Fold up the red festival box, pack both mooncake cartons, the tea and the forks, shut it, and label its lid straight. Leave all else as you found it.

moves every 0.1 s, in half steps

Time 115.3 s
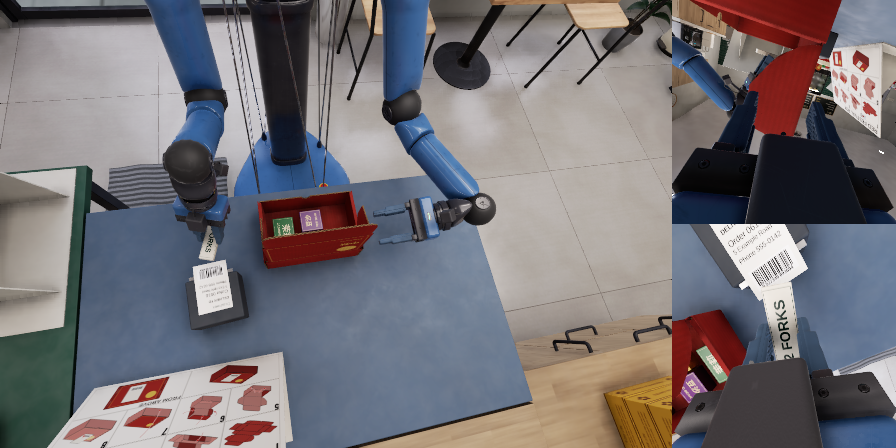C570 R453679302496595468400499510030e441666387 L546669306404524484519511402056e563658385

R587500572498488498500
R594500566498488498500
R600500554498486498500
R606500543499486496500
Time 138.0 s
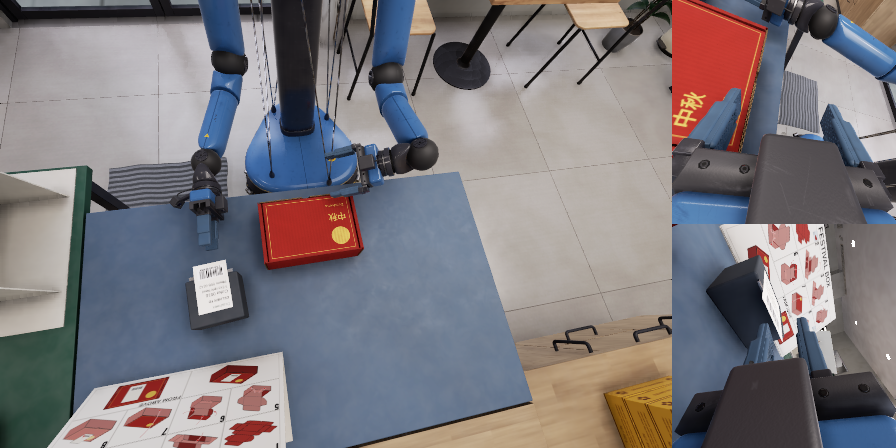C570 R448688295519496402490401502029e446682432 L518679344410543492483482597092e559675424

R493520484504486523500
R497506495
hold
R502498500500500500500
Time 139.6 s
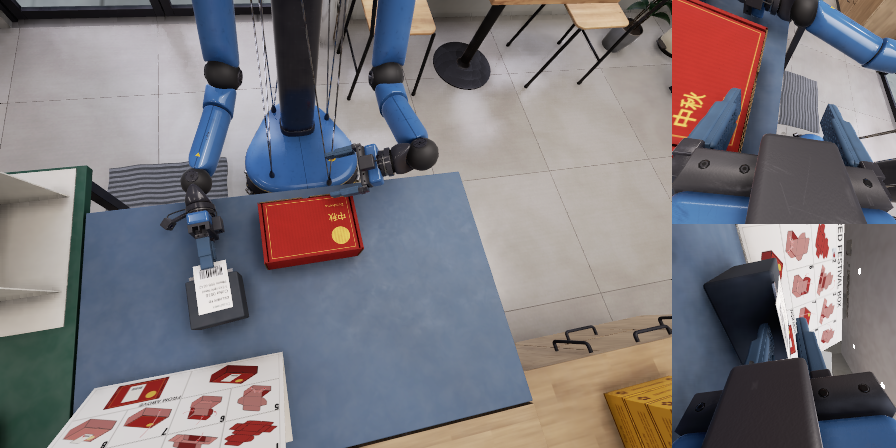C570 R449691283527500404500400500021e444680418 L518679344410543492483482597092e559675424

hold
hold
hold
hold
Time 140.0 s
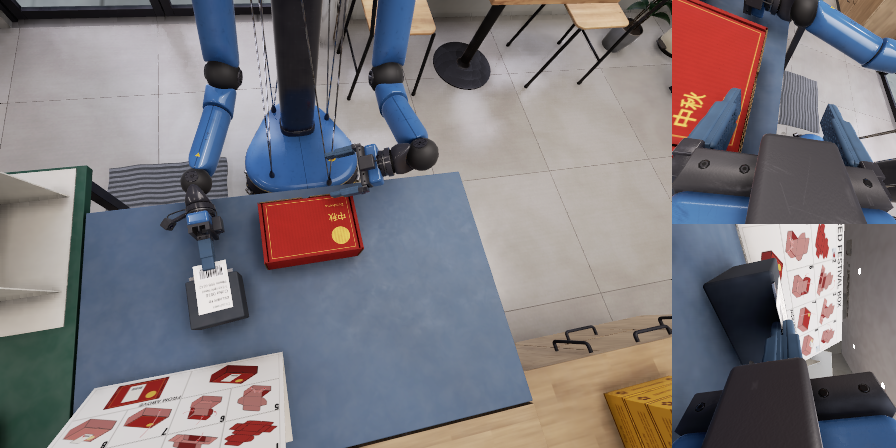C570 R449691283527500404500400500000e444680418 L518679344410543492483482597092e559675424

R499478508 L503496484508482491480
R498454514 L508494467517462483461
R495444515 L509492463520456479500
R495444515 L510492465518456479460
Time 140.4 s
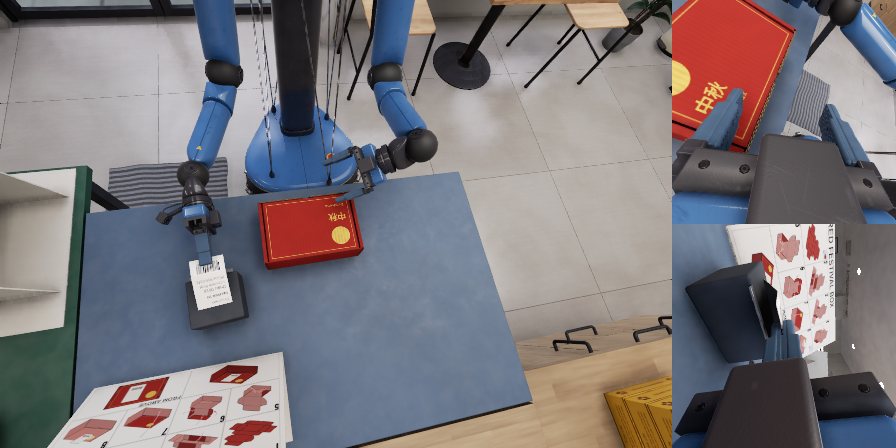C570 R449683285527500404500400500000e444681421 L520678338419554478460475588080e558675425

R495448515 L511494463518456479460
R500446514499498496500 L513494464520456479464
R520438512496494477500 L512492466520458479500
R541432511493488458500 L512492466518458479500
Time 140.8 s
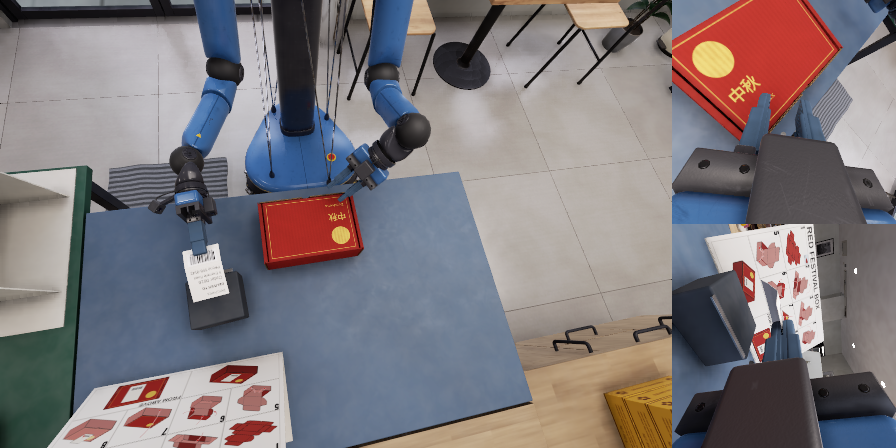C570 R450671288528497404493400501000e444681423 L522676330438570464430472566030e555674422

R548438515495482450500 L512494468518456479500
R548448517497480447500 L514494468520456479500
R546454518499480447500 L513492470520456479500
R543458520501480447500 L513492470520456477500
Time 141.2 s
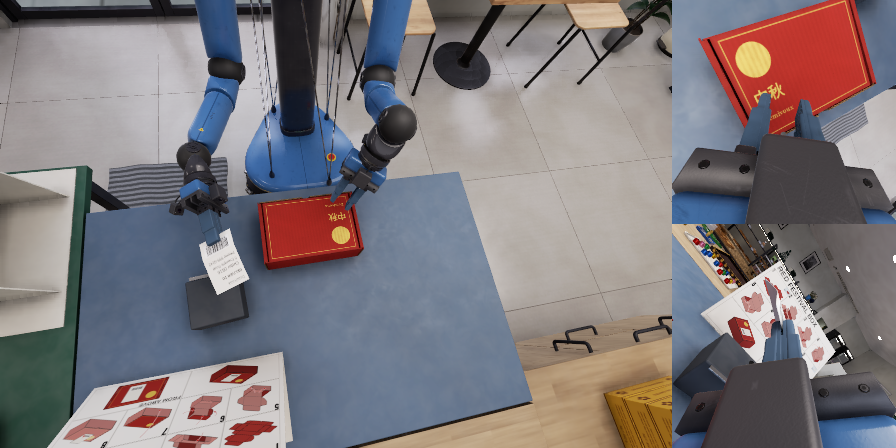C570 R460659292537482409455411499000e445681424 L525675323464584459409478534030e550670414

R539458521503478448500 L513492470520458477500
R535458520503478448500 L513490472520458479500
R533460522503478448500 L513490474518456479500
R531462522505476448500 L513488472518458479500
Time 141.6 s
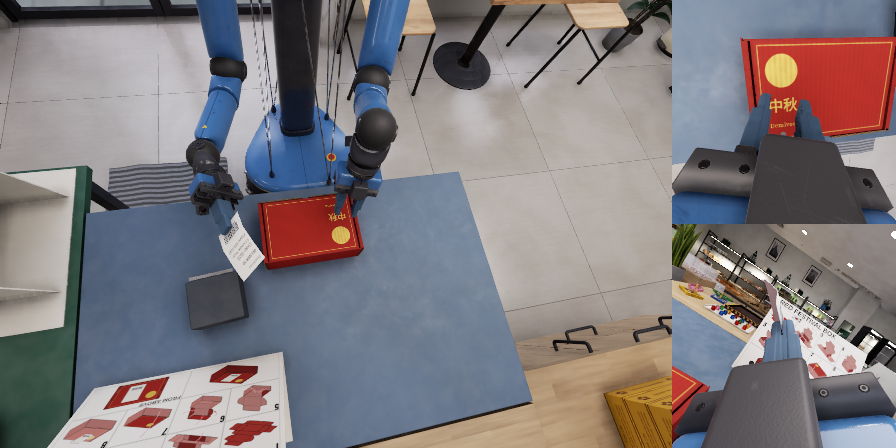C570 R468650297542469415424436487000e446682425 L528673317491593465400491500030e544662404

R528464523505474448500 L514482454513468484500
R524464523505474450500 L512476441508480489500
R522466522507474450500 L507484461505492495500
R520466524507474450500 L502494486
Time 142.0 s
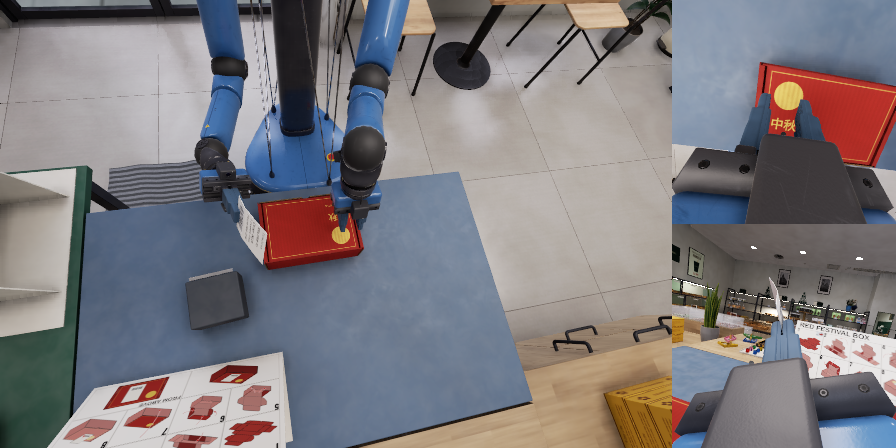C570 R474642301543456421410470467000e447682427 L531669307505596472402500482030e540651393

R518468524507474450500 L502498500
R514470523509474451500
R510472522508472453500
R510472522508472453500
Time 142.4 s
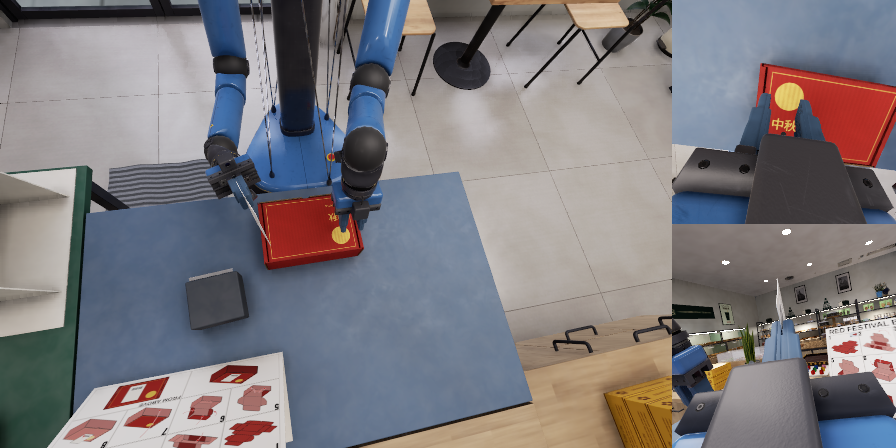C570 R477636306540446426415507449000e448682428 L531669307505596472402500483030e540651393

R507474519509472451500
R505478517508470453500
R505480517508470453500
R503480519510470453500
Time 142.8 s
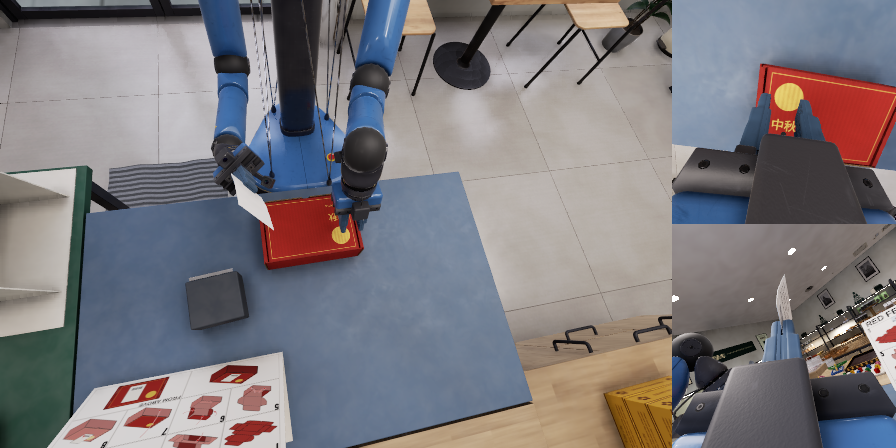C570 R478631310534437430437539433000e448682429 L531669307505596472401500483030e540651393

R501482516510470453500
R500486514510470453500
R498488514510470453500
R496490511510470455500
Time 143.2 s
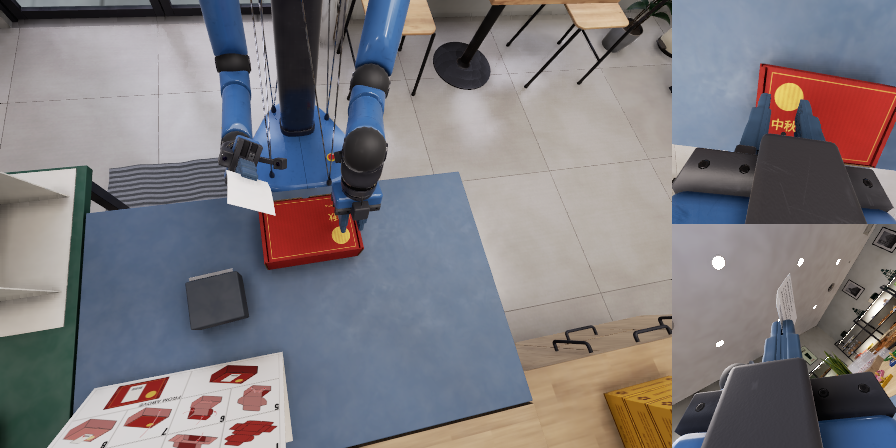C570 R478627314527432432472562427000e449682431 L531669307505596472401500483030e540651393

R498490510508470455500
R498494510510470453500
R497498508510470453500
R495498507510468453500
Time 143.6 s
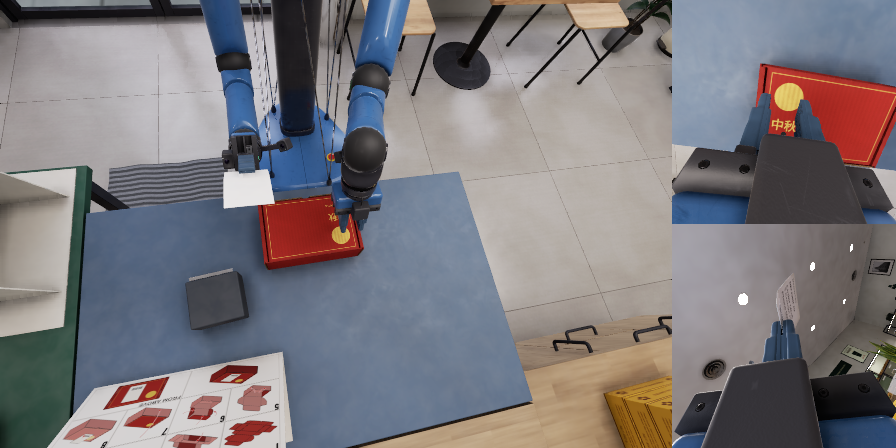C570 R478626316518429431513571430000e449682432 L531669307505596472401500483030e540651393

R495502505510468455500
R497504506510470455500
R497506504512470453500
R498508502512470453500
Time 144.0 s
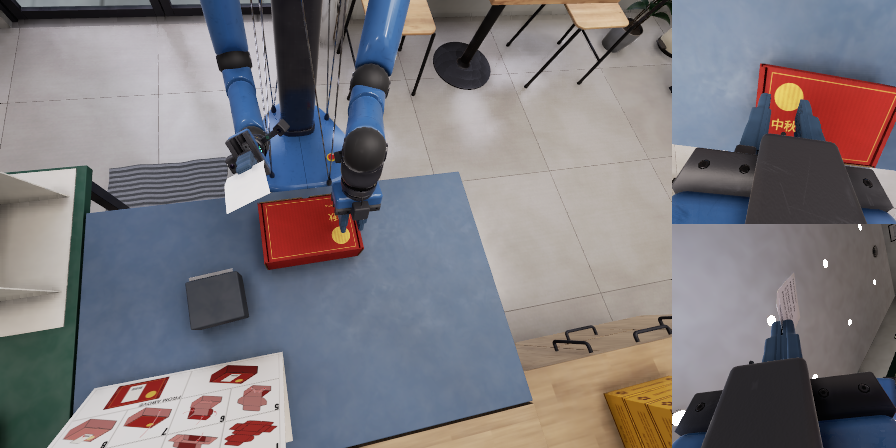C570 R477627316510431428553565445000e449683434 L531669307505596472401500483030e540651393

R498510502510470453500
R498512502510470453500
R500514500510470453500
R502516498512470453500
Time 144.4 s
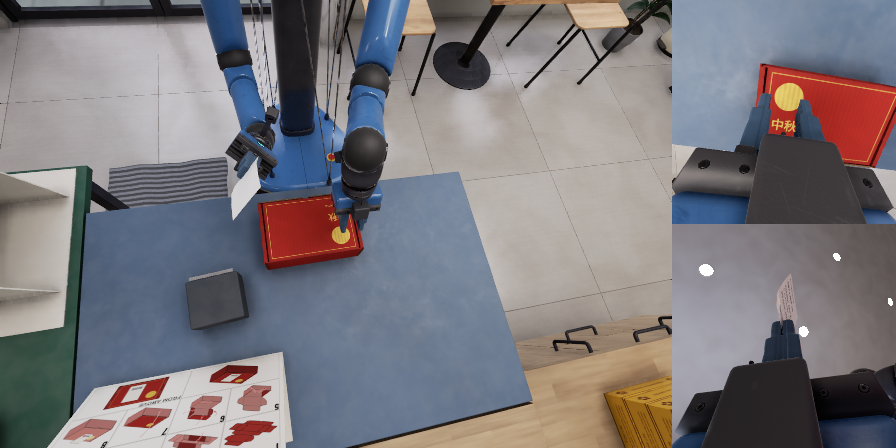C570 R476630317502435424583543465000e449683435 L531669307505596472401500483030e540651393

R504520499512470453500
R504522499512472453500
R505524497512472453500
R509524497512472453500
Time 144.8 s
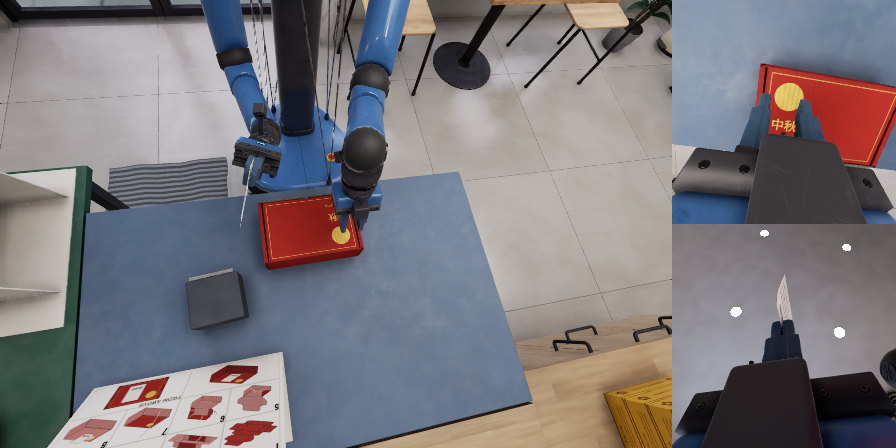C570 R477635316498443418599512489000e449683437 L531669307505596472401500483030e540651393

R511526498512472453500
R513528498515472452500
R513532498515474452500
R516534499515474452500
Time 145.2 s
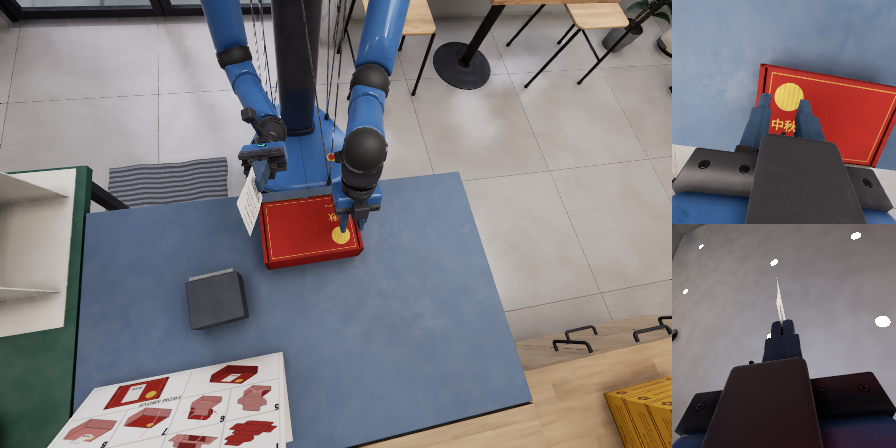C570 R480640316497451413598480507000e448683438 L531669307505596472401500483030e540651393

R518536499517474452500
R520534500517476452500
R524536500517476452500
R524538502517476452500
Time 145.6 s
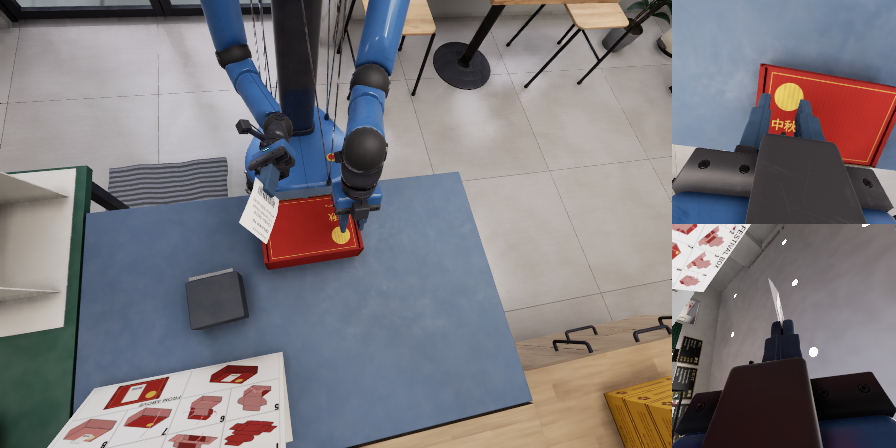C570 R485649315499465406578441521000e448683440 L531669307505596472401500483030e540651393

R526540505519478453500
R530542505521478453500
R531544508521478451500
R533544510521480451500
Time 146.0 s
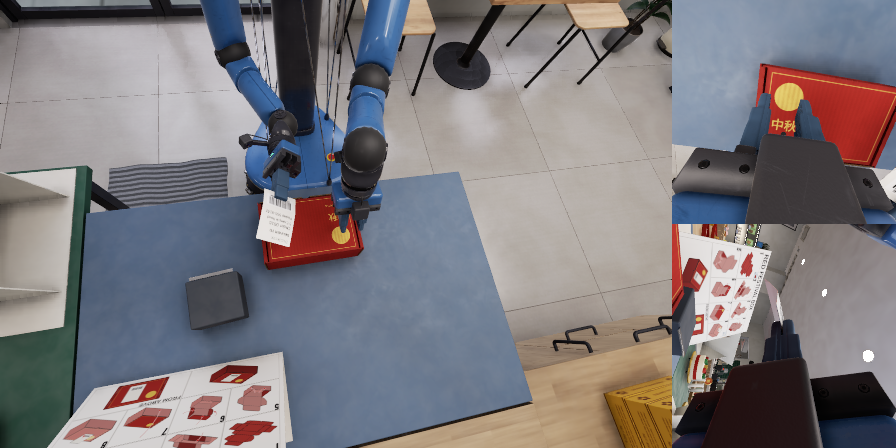C570 R491658317505479402547414521000e447683441 L531669307505596472401500483030e540651393

R535546510523480453500
R538552513525480454500
R538560515528482454500
R536564517527486460500
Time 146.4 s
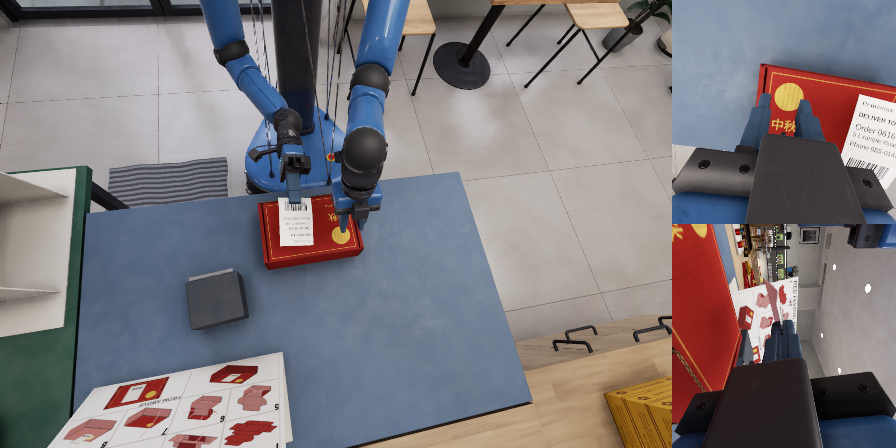C570 R499670319514494401510401507000e446683443 L531669307505596472401500483030e540651393

R520542512516492477500
hold
R500502500
R500500500
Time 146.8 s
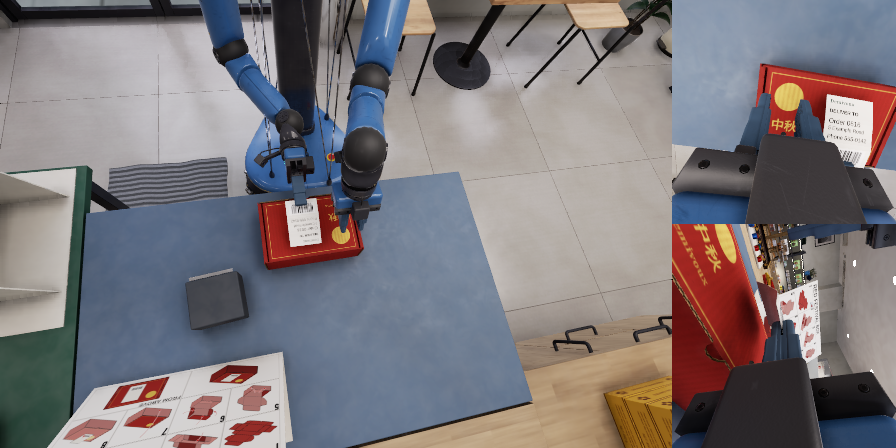C570 R502676321517500401500400500000e445683443 L531669307505596472401500483030e540651393

R500500500
R500510502500498500500
R500520502
R500526500500498500500
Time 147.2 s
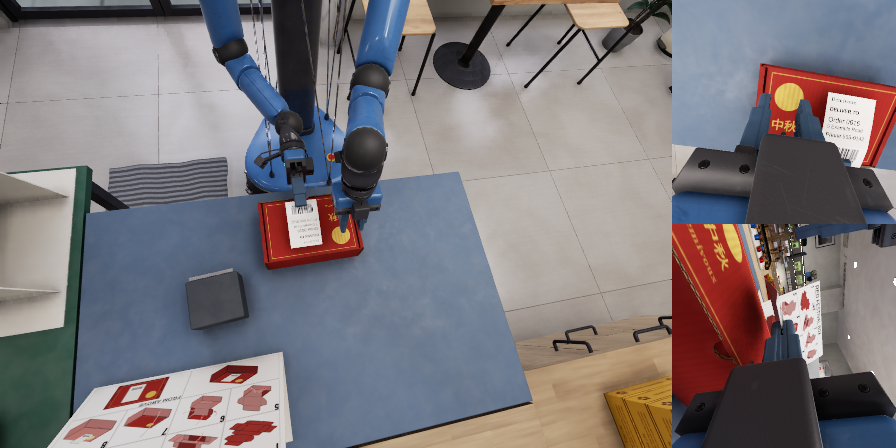C570 R502678321518500402500400500000e445683444 L531669307505596472401500483030e540651393

R500526500502498500500 L494500499
R498520500506500501500 L466504488504498501500
R498512502512500502500 L435506478508498501500
R498508502516500503500 L419506473508500501500
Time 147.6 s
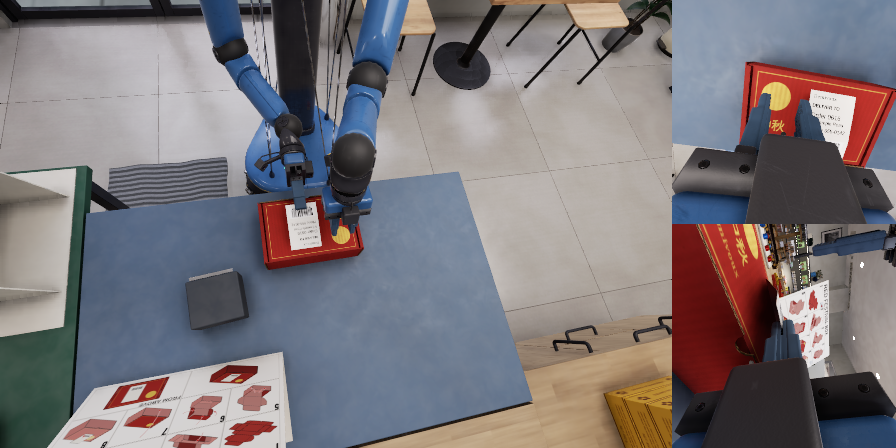C570 R502682321519505402501400495000e445683444 L524670304505597475402500482030e537646390

R498508502516500503500 L419510473508500501500
R500506500514500502500 L427522477508500501500
R502506500514500502500 L440540481508500503500
R502504502509500504500 L463562489509500504500
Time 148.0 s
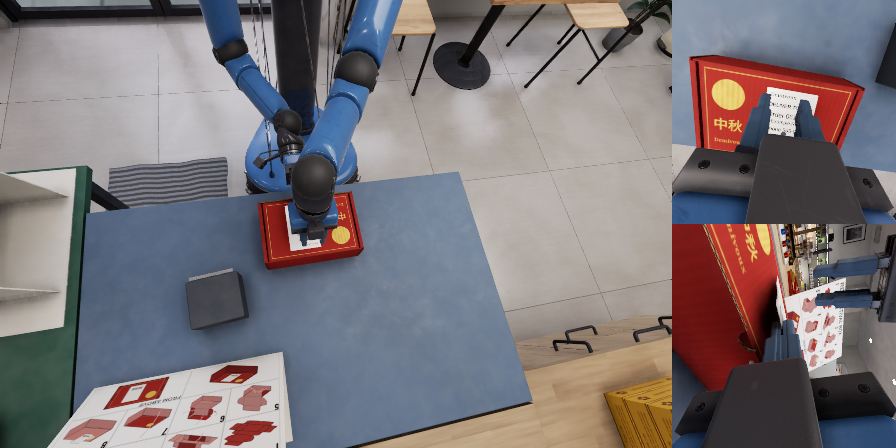C570 R501684321518516403503401484000e445683443 L508676299504598481402500482030e529635385

L484572497508500503500
L496560499504500501500
L500540500
L500518500
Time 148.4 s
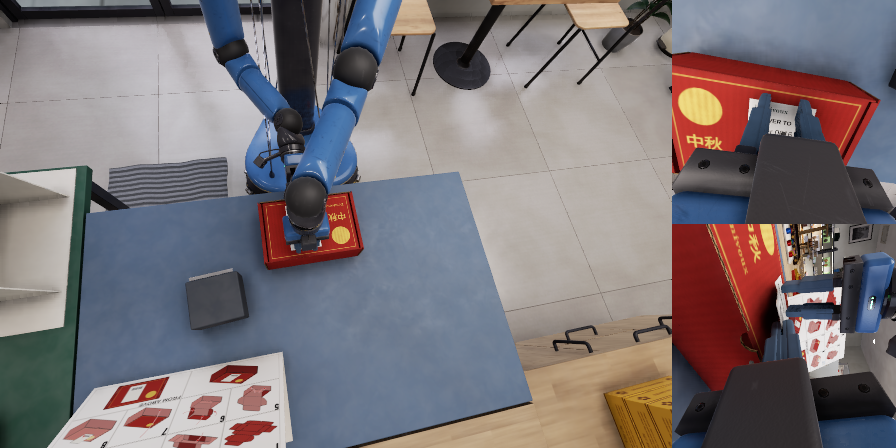C570 R502684321518518403504402483000e445683443 L506687298503599486402500482030e528631383

hold
hold
hold
R500500500500500500510
R500500500500500500509
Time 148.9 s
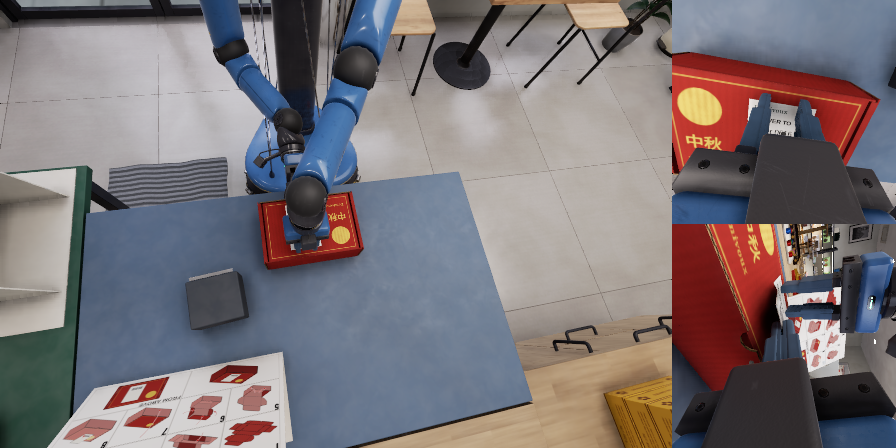C570 R502684321518518403503402483000e445683443 L506688299503599485402500482030e528631383

hold
hold
hold
hold
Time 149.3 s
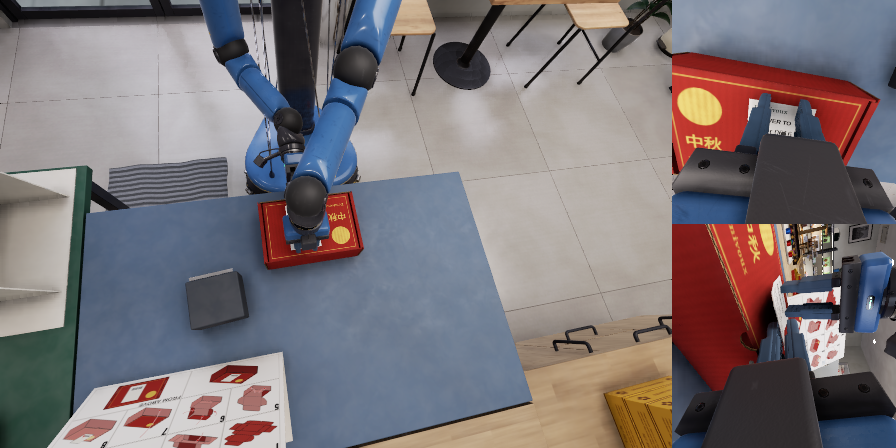C570 R502684322518518403503402483009e445683443 L506688299503599485402500482030e528631383

R498500512
R492496535
R480494543 L500504502
R465494536 L499490504
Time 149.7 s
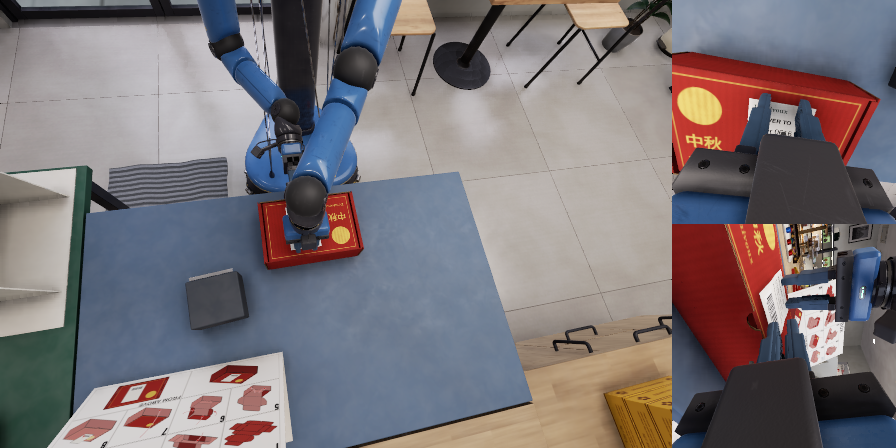C570 R498683329518518403503402483009e442683448 L506688299503599486402500482030e528632383

R451496522 L496484522
R445496511 L491488551
R454496506 L490506557
L496522532
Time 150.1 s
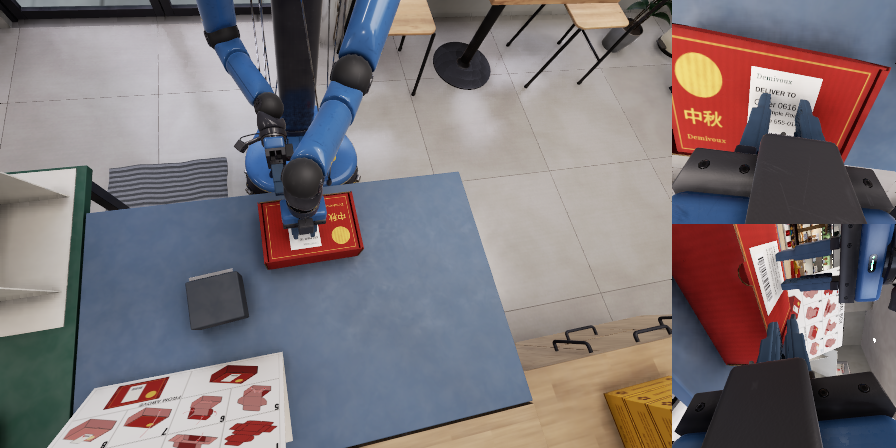C570 R488683331518518403503402483009e438681456 L504687308503599485402500482030e528643390

R496500501 L501524508
hold
L502502500
L502488502
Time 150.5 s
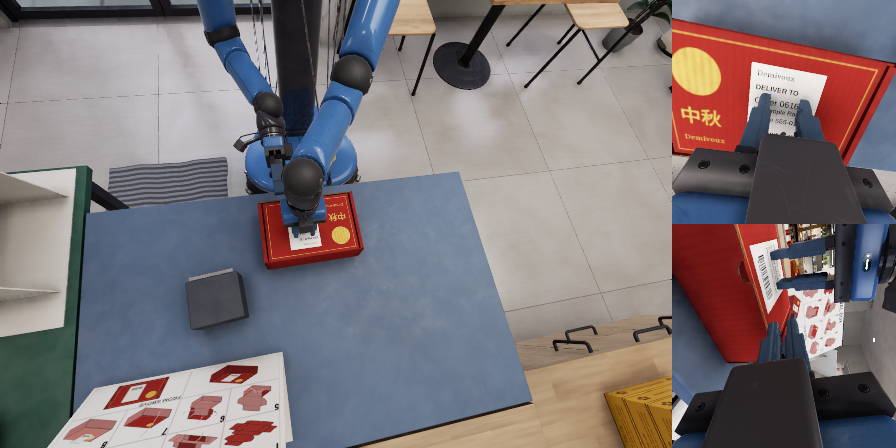C570 R488683331518518403503402483009e438681457 L504688308503599485402500482030e528644391

L496482522
L491486553
L489506559
L494522532
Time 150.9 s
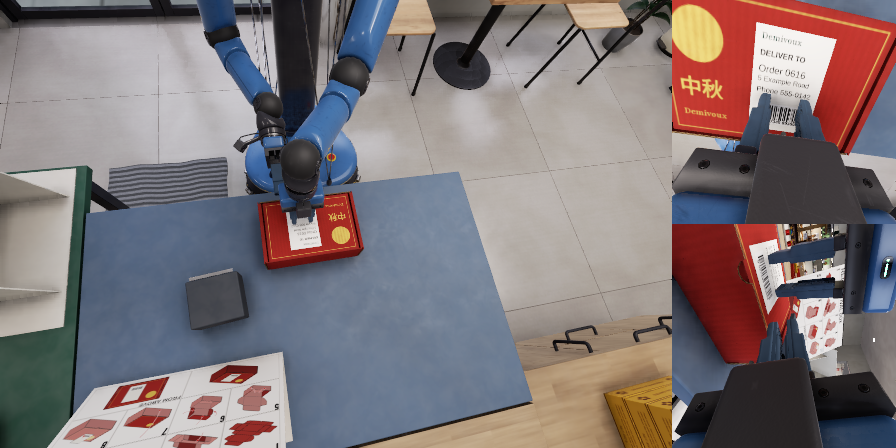C570 R488683331518518403503402483009e438681457 L502687317503599485402500482030e528651397

L499526506
L500516498
hold
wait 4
R501502496
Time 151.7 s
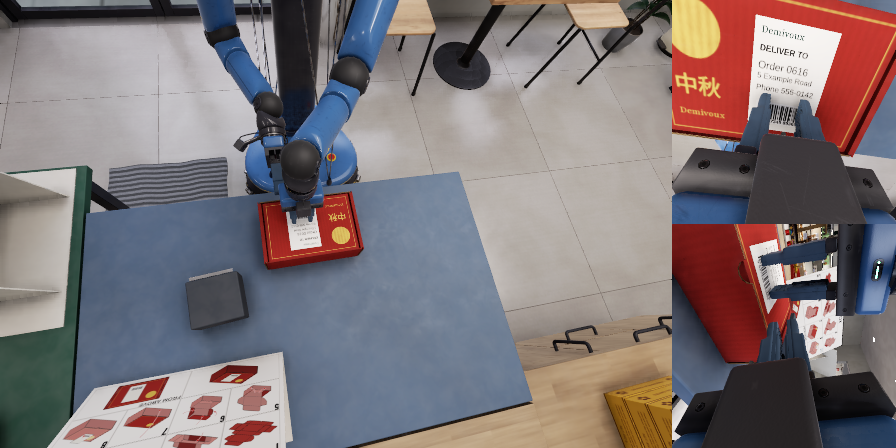C570 R488683331518518403503402483009e438681457 L502688317503599485402500482030e528652398

hold
hold
hold
R492482535500500500531 L505484497480504498510
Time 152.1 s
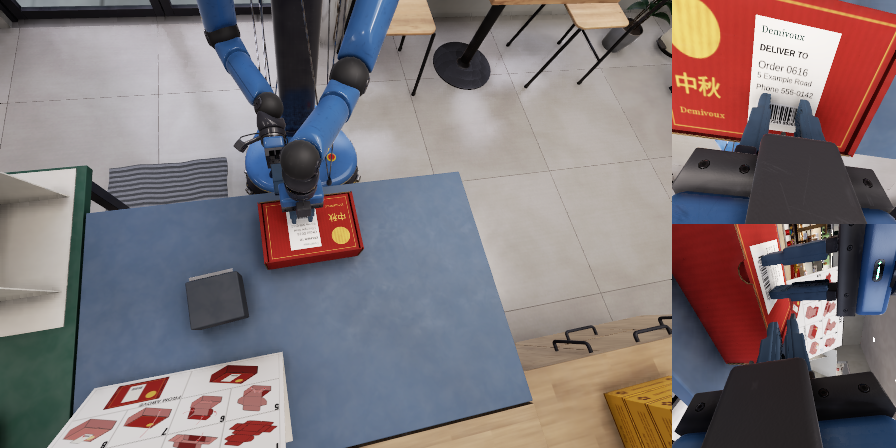C570 R488682332518518403503402483009e438681456 L502688317503599484402500482030e528652397

R485462573 L513458496462510497500
R484454591 L527442499454512498500
R485454587 L538444501452512497500
R491470553 L549452499452512496500
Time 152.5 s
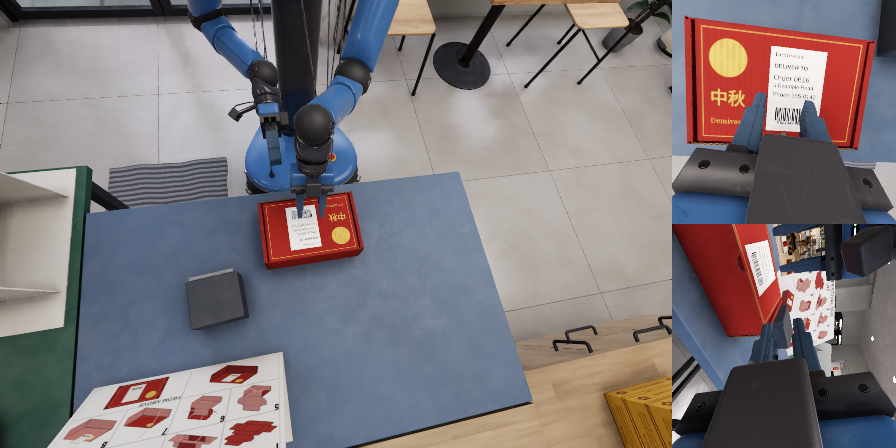C570 R484673350518518403504402483028e427677468 L509677317502587451400497491040e532663409

R497490516 L554458493454512496500
L558464492454512496500
L562466495456512496500
L567462500466508496500
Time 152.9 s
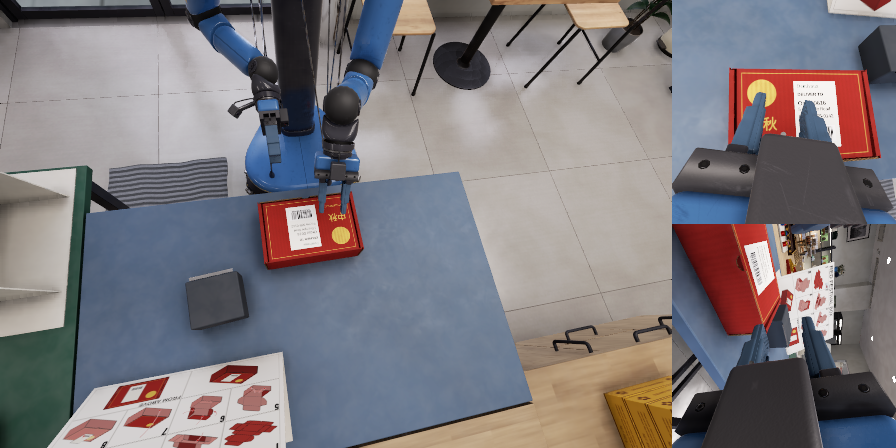C570 R485673350518518403504402483040e425676469 L522669316499567426400499501040e540673422

L566462504478504498500
L542476503
hold
L502502498500500500500
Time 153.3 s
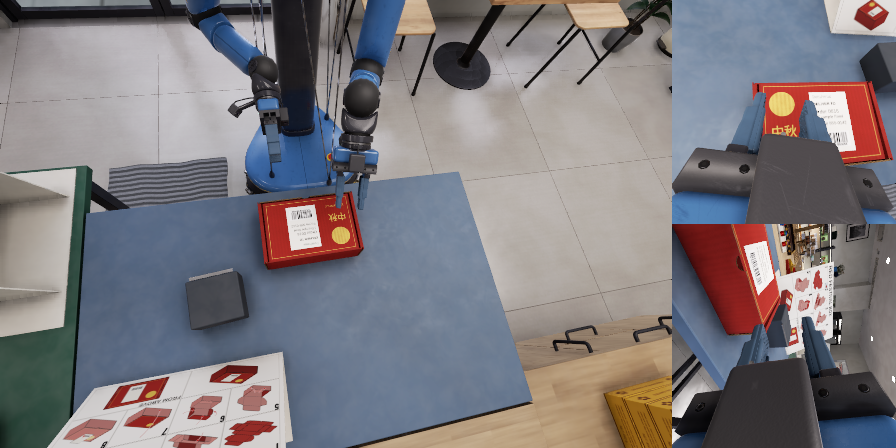C570 R485673350518518403503402483040e425676469 L529664317498562421400500502040e545675426

hold
hold
hold
hold
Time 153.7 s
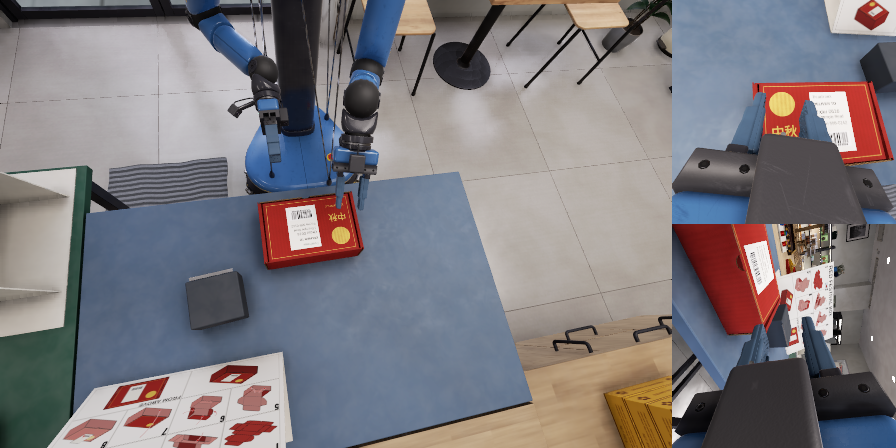C570 R484673350518517403503402483040e425676469 L529665317498562421400500502040e545675426

R502500502
R501500504
hold
hold
L500498500
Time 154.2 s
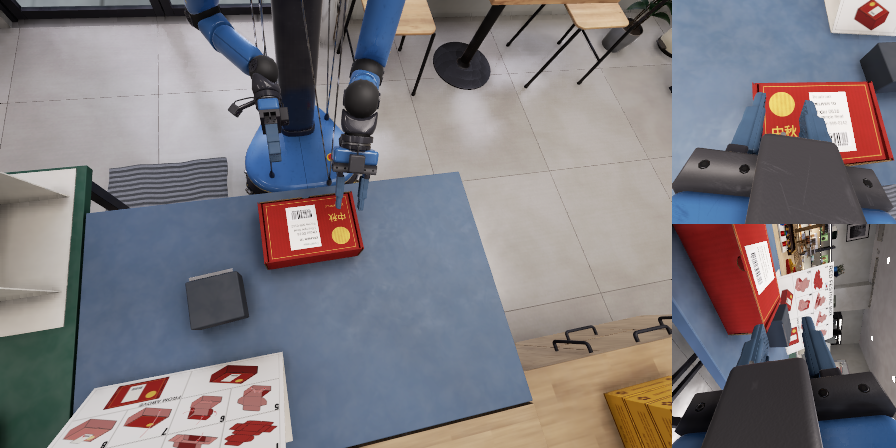C570 R485673351518518403503402483040e424676469 L529665317498562421400500502040e545675426

hold
hold
hold
R500498500
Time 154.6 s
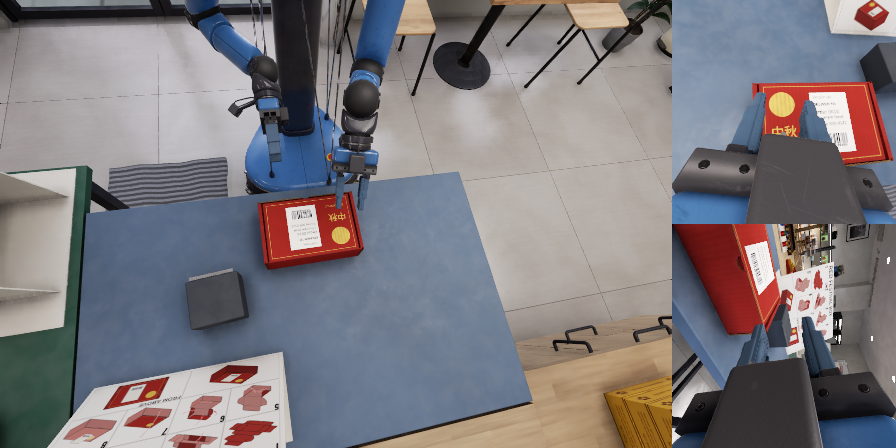C570 R485673351518518403503402483040e424676469 L529665317498562421400500502040e545675426

hold
hold
hold
hold
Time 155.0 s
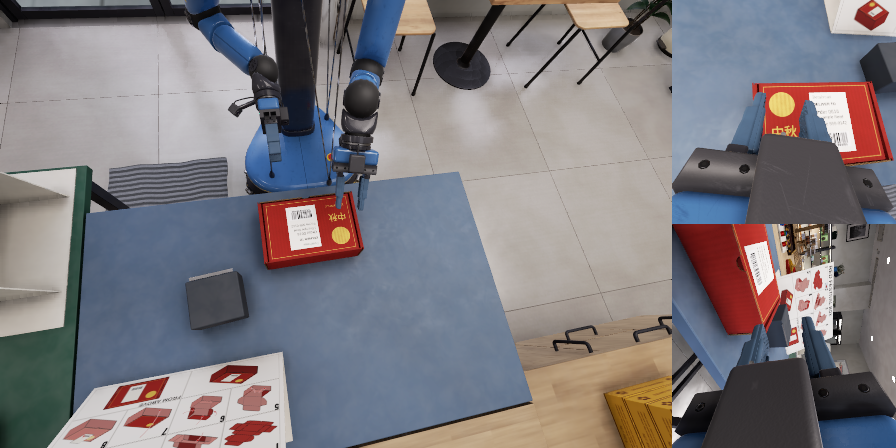C570 R485673351518518403503402483040e424676469 L529665317498562421400500502040e545675426

done
